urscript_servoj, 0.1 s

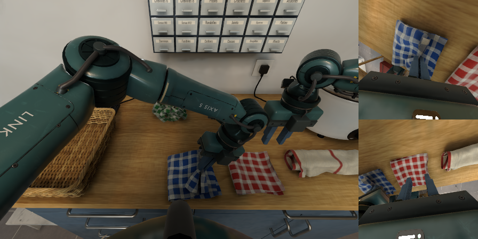R joints 111 63 -108 117 -81 86 -126, 398 -268 1025, 0 0 -100, -1 -100 0, 33. L joints 102 -17 -114 77 -70 90 -86, 360 -71 948, -4 40 -92, 11 -91 -40, 2. Torso joints 423. Base. Head 0 42. Camera 113 0 1358, 74 0 -67, 0 -100 0
servoj([1.9416, 1.0917, -1.8911, 2.0490, -1.4188, 1.5030, -2.2075]) # right
rq_move(179) # right
servoj([1.7852, -0.2909, -1.9919, 1.3484, -1.2150, 1.5707, -1.5072]) # left
rq_move(249) # left
set_torso([0.423])
set_base([0.000, 0.000, 0.0000])
set_head([0.0014, 0.7330])

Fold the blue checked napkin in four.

servoj([1.9416, 1.0913, -1.8909, 2.0496, -1.4186, 1.5028, -2.2067]) # right
servoj([1.7548, -0.3309, -2.0125, 1.2979, -1.2260, 1.5734, -1.5119]) # left
rq_move(255) # left
